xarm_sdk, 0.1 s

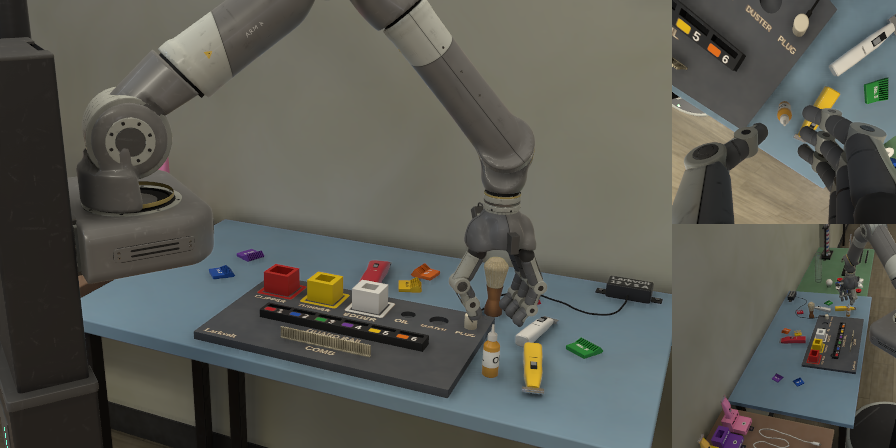R 608 -194 129, 0 0 -100, 96 -29 0, 43, tips 0 -34 175, 30 33 178, 0 32 178, -30 32 178. Base. Camera -233 -1195 732, 45 83 -33, 88 -47 0
arm.set_servo_cartesian([607.9, -193.7, 129.3, -179.9, 0.1, 73.1])
arm.set_gripper_position(239)
arm.move_thumb(0.0, -34.2, 175.5)
arm.move_index(30.3, 32.6, 178.0)
arm.move_middle(0.0, 32.0, 178.1)
arm.move_ring(-30.3, 32.1, 178.1)
base.move(0.0, 0.0, 0.0)

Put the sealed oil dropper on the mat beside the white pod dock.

arm.set_servo_cartesian([609.0, -193.7, 120.1, -179.9, 0.1, 72.9])
arm.set_gripper_position(221)
arm.move_thumb(0.0, -32.2, 175.5)
arm.move_index(30.3, 29.6, 178.0)
arm.move_middle(0.0, 29.0, 178.1)
arm.move_ring(-30.3, 29.1, 178.1)
base.move(0.2, 0.0, 0.0)
